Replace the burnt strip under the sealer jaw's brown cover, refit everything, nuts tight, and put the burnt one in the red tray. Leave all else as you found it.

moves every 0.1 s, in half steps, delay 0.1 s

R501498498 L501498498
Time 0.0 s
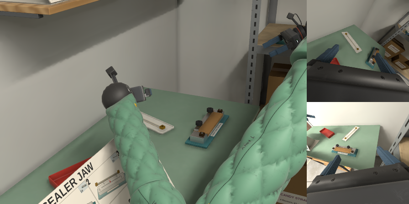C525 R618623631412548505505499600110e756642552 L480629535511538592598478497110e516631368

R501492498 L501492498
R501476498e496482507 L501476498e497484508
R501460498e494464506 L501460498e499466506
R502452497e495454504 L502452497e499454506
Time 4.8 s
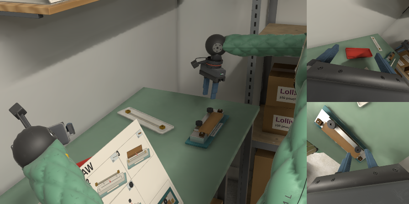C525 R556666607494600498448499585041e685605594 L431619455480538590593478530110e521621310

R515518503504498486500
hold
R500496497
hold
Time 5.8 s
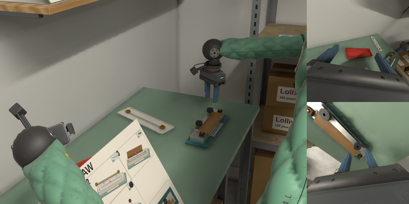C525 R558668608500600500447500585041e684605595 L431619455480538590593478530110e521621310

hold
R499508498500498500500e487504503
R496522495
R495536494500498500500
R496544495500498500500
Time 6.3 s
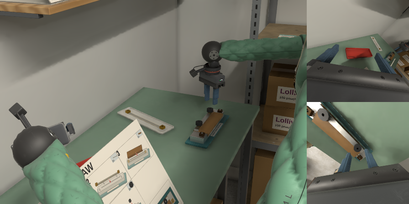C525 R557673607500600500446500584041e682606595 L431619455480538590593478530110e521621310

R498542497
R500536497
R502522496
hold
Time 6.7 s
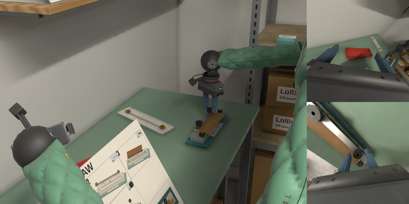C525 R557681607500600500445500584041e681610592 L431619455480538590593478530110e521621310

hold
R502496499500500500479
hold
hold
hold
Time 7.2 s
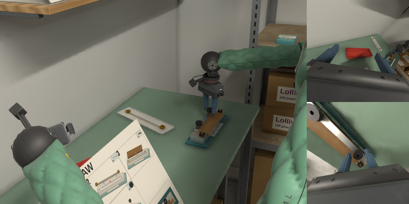C525 R557681607500600499445500584029e681610592 L431619455480538590593478530110e521621310

hold
hold
hold
R502496499501500502490
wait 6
R503496500
hold
hold
R503496500502466499500
R503496500502430499500
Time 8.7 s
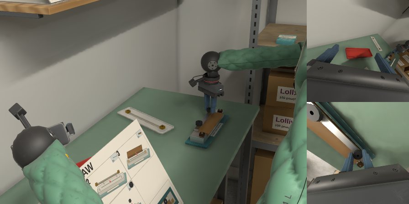C525 R557681607500600499444500583027e681608593 L431619455480538590593478530110e521621310

R503496500501402502500
R503496500501386502500
R503496500501378502500
R503496500503378500500
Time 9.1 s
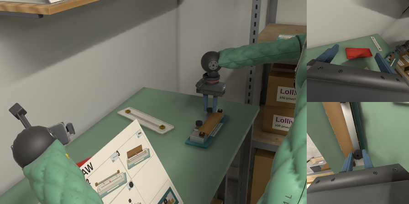C525 R557681607500600499403500525027e680597603 L431619455480538590593478530110e521621310

R503496500503380500500
R503496500501380502500
R503496500500376500500
R503496500500378500500
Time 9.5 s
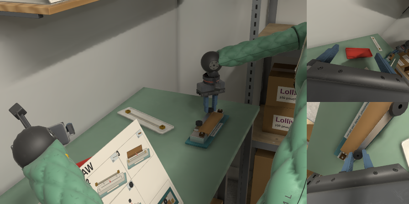C525 R557681607500600500418500443027e677587609 L431619455480538590593478530110e521621310

R502494499501378502500
R502494499501376502500
R502494499500378500500
R502494499500378500500
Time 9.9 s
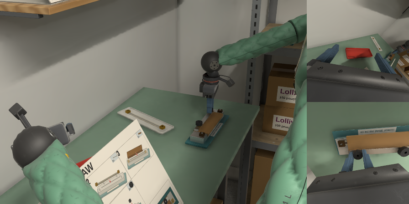C525 R557681607500600500491500400027e675581613 L431619455480538590593478530110e521621310

R502494499500382500500
R502494499500384500500
R502494499500384500500
R502494499500382500500
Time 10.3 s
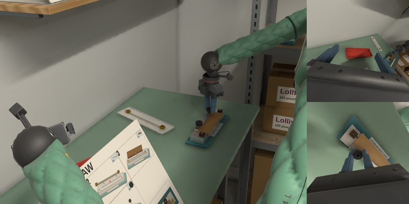C525 R557681607500600500567500426027e673576616 L431619455480538590593478530110e521621310

R502494499500384500500
R502494499500386500500
R502494499500384500500
R503494498500384500500
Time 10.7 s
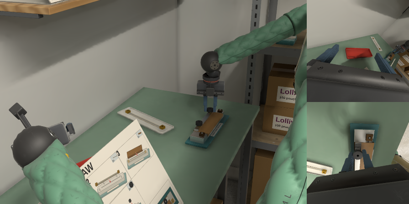C525 R557681607500600500600500500027e671573618 L431619455480538590593478530110e521621310

R503494498500386500500
R503494498500384500500
R502494499500396500500
R502494499500424500500
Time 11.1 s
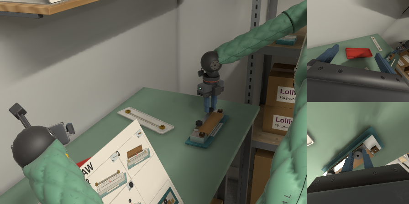C525 R557681607500600500569500573027e670570619 L431619455480538590593478530110e521621310

R502494499500454500510
R503494498500480500508
hold
R502496499
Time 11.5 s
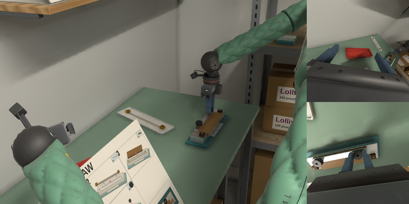C525 R557680607500600500545500589035e670569620 L431619455480538590593478530110e521621310

hold
hold
hold
hold
R502496496500532500500
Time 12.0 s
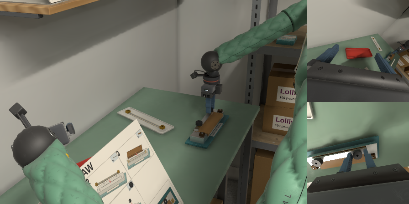C525 R557680607500600500545500589035e670570620 L431619455480538590593478530110e521621310

R502496496500568500500
R502496496500596500500
R500496497500606500500
R500496497500612500500
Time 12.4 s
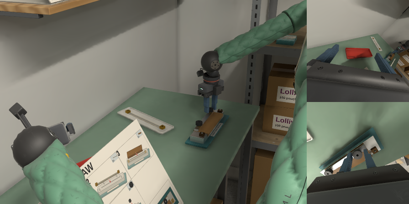C525 R557680607500600500588500548035e671571619 L431619455480538590593478530110e521621310

R500498497500616500500
R500498497500614500500
R502498499500614500500
R502496499502614499500
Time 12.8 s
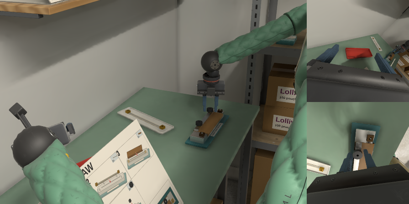C525 R557680607500600499595500468035e672574617 L431619455480538590593478530110e521621310

R502496499502616499500
R500496497500614500500
R500496497500616500500
R502498496500616500500
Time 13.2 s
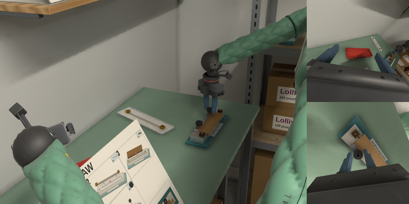C525 R557680607500600500540500408035e674578615 L431619455480538590593478530110e521621310

R500498497500618500500
R500498497500620500500
R500496497500618500500
R500496497500622500500
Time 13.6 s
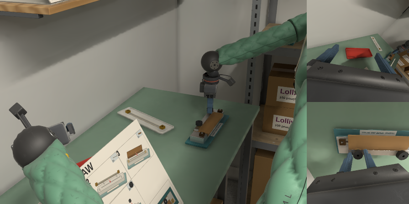C525 R557680607500600500457500410035e676583612 L431619455480538590593478530110e521621310

R502496499500620500500
R503498498500622500500
R502496499502620499500
R502498496500622500500
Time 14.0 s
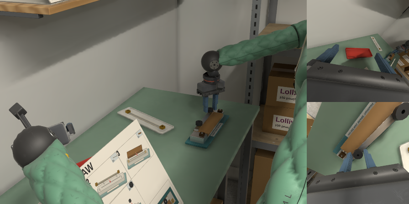C525 R557680607500600500404500474035e679591607 L431619455480538590593478530110e521621310

R500498497500622500500e501554466
R500498497500620500500
R500496497500622500500
R502498496500604500500
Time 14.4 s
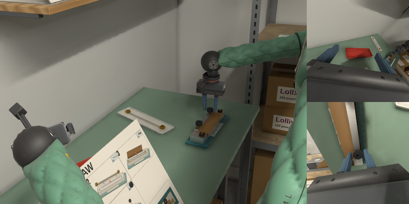C525 R557680607500600500412500547035e680598601 L431619455480538590593478530110e521621310

R500496497500578500500
R500496500502544499488
R502498499502520499500
hold
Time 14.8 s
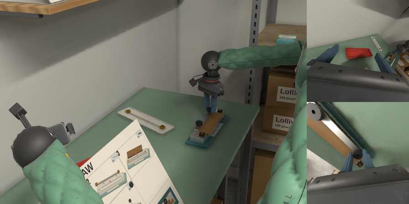C525 R557680607500600500445500584027e681608593 L431619455480538590593478530110e521621310

hold
hold
R502498499500500500495
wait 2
R502498499500466500500
R500498497500430500500
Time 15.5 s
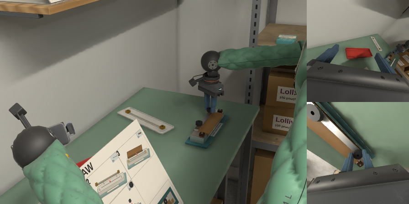C525 R557680607500600500438500579027e681607594 L431619455480538590593478530110e521621310

R500498497500404500500
R500498497501388502500
R502498499501380502500
R502498499501380502500
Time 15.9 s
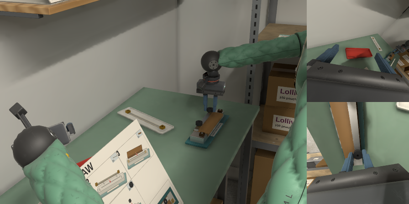C525 R557680607500600500401500515027e680596603 L431619455480538590593478530110e521621310

R502498499500380500500
R502498499502380499500
R500498497501380502500
R500496497501378502500
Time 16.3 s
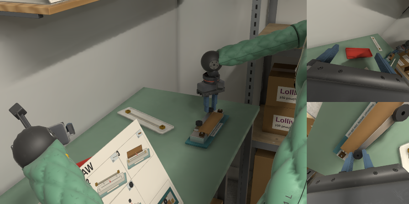C525 R557680607500600500425500434027e677586610 L431619455480538590593478530110e521621310

R500496497501380502500
R500496497500380500500
R500496497500382500500
R500496497501382502500
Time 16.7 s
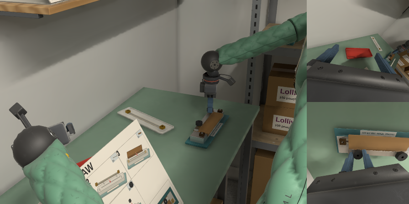C525 R557680607500600500502500400027e675580614 L431619455480538590593478530110e521621310

R500496497501382502500
R500496497501382502500
R500496497500386500500
R500496497501386502500
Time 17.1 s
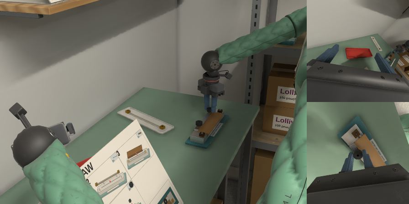C525 R557680607500600499575500434027e673576616 L431619455480538590593478530110e521621310

R500496497501384502500
R500496497501386502500
R500496497501386502500
R500496497501386502500
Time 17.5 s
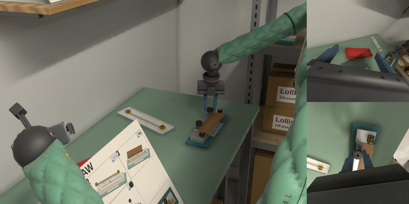C525 R557680607500600500599500511027e671572618 L431619455480538590593478530110e521621310

R500496497501386502500
R502496496501384502500
R502496496501402502500
R502496496500424500500
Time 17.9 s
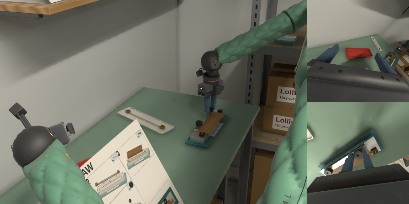C525 R557680607500600500563500578027e670570619 L431619455480538590593478530110e521621310

R502496496500454500510
R502496496500480500508
hold
hold
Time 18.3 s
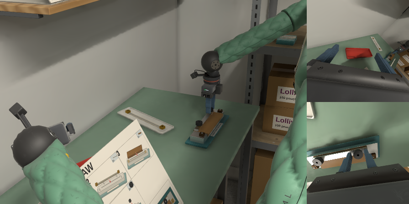C525 R557680607500600500545500589035e670569620 L431619455480538590593478530110e521621310

hold
hold
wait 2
R502496499500534500500
R502496499500568500500
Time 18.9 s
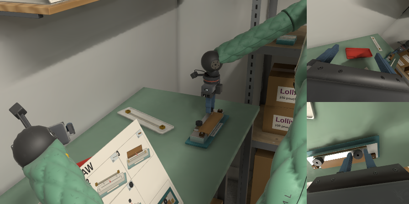C525 R557680607500600500552500585035e670569620 L431619455480538590593478530110e521621310

R500498497500596500500
R502498496500608500500
R500496497500612500500
R500498497500614500500
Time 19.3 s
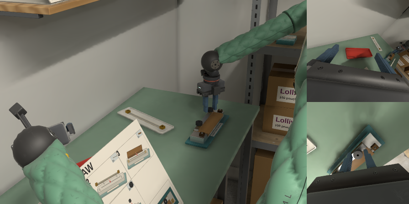C525 R557680607500600500596500528035e671572618 L431619455480538590593478530110e521621310

R500498497500614500500
R502498499500614500500
R502496499500616500500
R503496498500614500500
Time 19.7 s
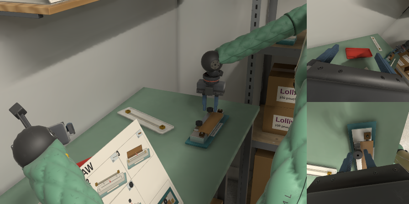C525 R557680607499600500586500449035e673575617 L431619455480538590593478530110e521621310

R500496497500616500500
R500498497500614500500
R500498497499618498500
R502498499499620498500
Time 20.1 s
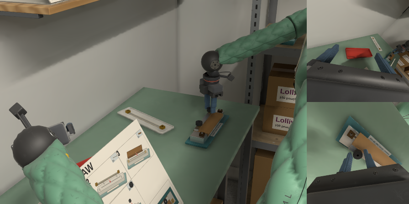C525 R557680607500600500520500402035e674579614 L431619455480538590593478530110e521621310

R500496497500620500500
R502498496500622500500
R500498497500620500500
R502498499500618500500e501536482
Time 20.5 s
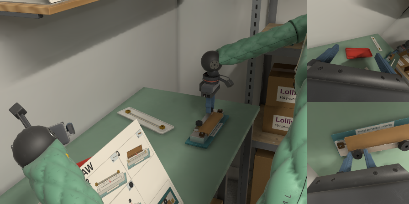C525 R557680607500600500438499421035e677585611 L431619455480538590593478530110e521621310

R502496499502618499500
R502496499502620499500
R502498496500622500500
R500498497500620500500
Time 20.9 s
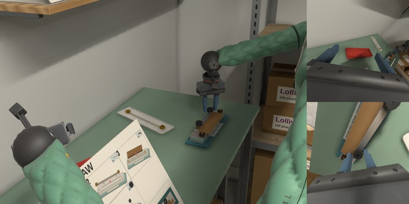C525 R557680607500600500400500495035e679592606 L431619455480538590593478530110e521622310

R500496497500622500500
R502498499500620500500
R503498498502604499500
R500498497502578499500
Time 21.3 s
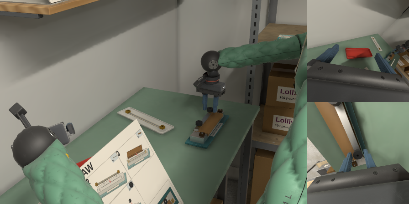C525 R557680607500600499424500565035e681601599 L431619455480538590593478530110e521621310

R500496497503546500488
R502498499501520502500
R502496499500504500500
hold
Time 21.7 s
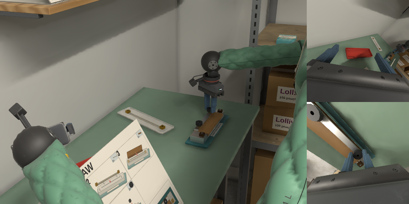C525 R557680607500600500446500584027e681608594 L431619455480538590593478530110e521622310

hold
R500498497500500500495
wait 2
R500498497500466500500e490480520
R500498497500430500500
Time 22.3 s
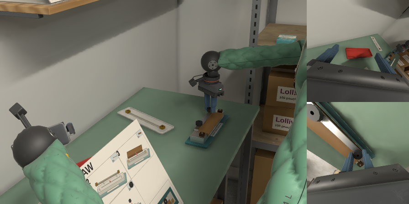C525 R557680607500600500439500579027e681606595 L431619455480538590593478530110e521621310

R500498497500400500500
R500496497500388500500
R502496499500380500500
R502496499500382500500
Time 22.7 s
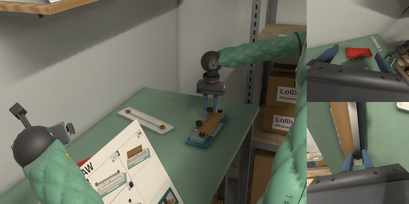C525 R557680607500600500401500515027e679595604 L431619455480538590593478530110e521621310

R502496499500380500500
R502496499501380502500
R502496499501380502500
R500496497500378500500
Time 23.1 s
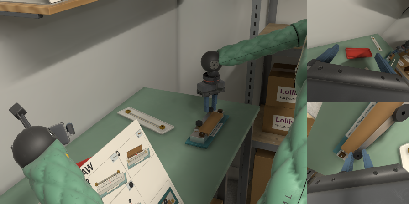C525 R557680607500600500425500434027e677586610 L431619455480538590593478530110e521621310

R500496497500382500500
R500496497500382500500
R500496497501382502500
R500496497501382502500
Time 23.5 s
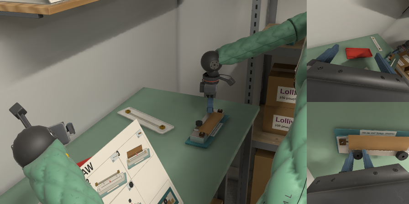C525 R557680607500600500501500400027e674580614 L431619455480538590593478530110e521621310

R500496497500384500500
R500496497500384500500
R500496497500384500500
R500496497500386500500
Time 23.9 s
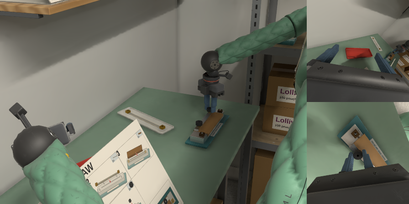C525 R557680607500600500574500432027e673575616 L431619455480538590593478530110e521621310

R500496497500384500500
R500496497500386500500
R500496497500384500500
R500496497500386500500
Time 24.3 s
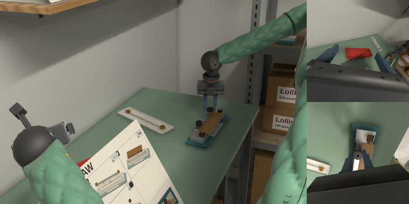C525 R557680607500600500600500508027e671572618 L431619455480538590593478530110e521621310

R502496496500384500500
R502496496500386500500
R502496496500398500500
R502496496500424500500
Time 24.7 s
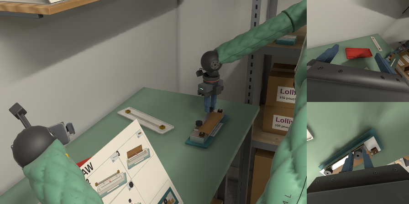C525 R557680607500600500563500577027e670570619 L431619455480538590593478530110e521621310

R502496496500452500510
R502496496500478500508
hold
hold
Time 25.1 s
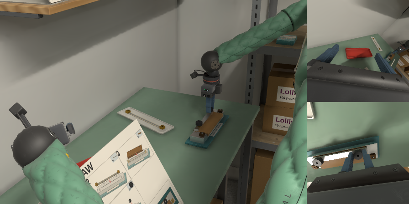C525 R557680607500600500545500589035e669569620 L431619455480538590593478530110e521621310

hold
hold
R500496500500534500500
R500496500500570500500
R502496499500596500500
